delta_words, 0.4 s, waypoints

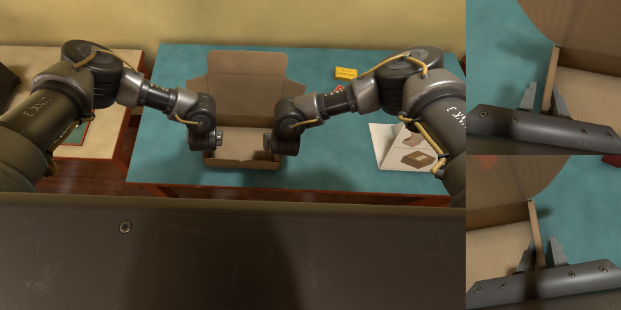R 164 713 375, 13 86 49, 99 -12 -4, 28. L -97 713 389, -8 86 50, 99 12 -5, 28. Base. Camera 747, 0 91 40, 100 0 0

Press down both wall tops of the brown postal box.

R right 1 down 20 tipaway 0 L left 1 down 20 near 1 tipaway 0 B500500500
